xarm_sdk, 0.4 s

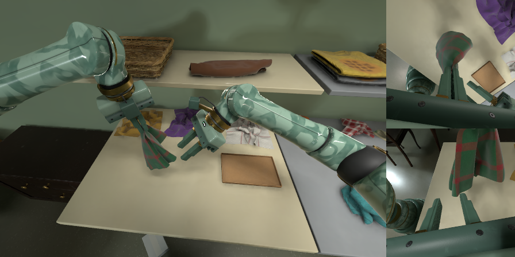R 397 61 1041, -27 66 -70, 93 37 -1, 35. L 418 179 1104, 9 -12 -99, 57 -81 15, 2. Base. Head 6 46. Camera 136 8 1407, 69 7 -72, 10 -100 0
right.set_servo_cartesian([396.6, 60.9, 1041.0, -179.3, -45.2, 111.2])
right.set_gripper_position(273)
left.set_servo_cartesian([418.2, 179.1, 1104.4, 171.5, 0.0, 35.3])
left.set_gripper_position(18)
base.move(0.0, 0.0, 0.0)
head.move(5.6, 45.8)

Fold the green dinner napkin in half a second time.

right.set_servo_cartesian([393.9, 71.3, 1031.9, -179.3, -45.2, 111.2])
left.set_servo_cartesian([418.3, 179.1, 1104.6, 171.5, 0.0, 35.2])
left.set_gripper_position(0)
